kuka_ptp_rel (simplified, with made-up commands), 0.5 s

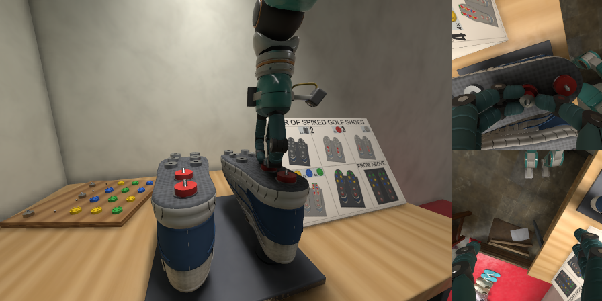R joints 106 60 -48 105 110 -114 -14, 412 -151 345, 0 0 -100, 1 100 0, 126, tips 0 -75 146, 12 74 147, -12 74 147. L joints 151 -24 142 119 76 74 166, 410 201 178, 0 0 -100, -75 -66 0, 12, tips 0 19 130, 12 -11 131, -12 -10 131. Torso joints 456. Base. Head 46 11. Camera 171 67 256, 68 70 -19, 72 -70 0

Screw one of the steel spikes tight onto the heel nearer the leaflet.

R: PTP_REL {A1 0.29, A2 0.06, A3 0.13, A4 0.05, A5 0.15, A6 -0.14, A7 0.16}
L: PTP_REL {A1 2.04, A2 1.86, A3 2.58, A4 0.09, A5 -1.52, A6 -2.46, A7 -36.25}
L: GRIP(0.0)
L: SET_thumb({thumb_x 0.0, thumb_y -14.1, thumb_z -7.7})
L: SET_index({index_x 0.0, index_y 9.0, index_z -6.3})
L: SET_middle({middle_x 0.0, middle_y 7.9, middle_z -6.4})
SET_torso({t1 -1.0})
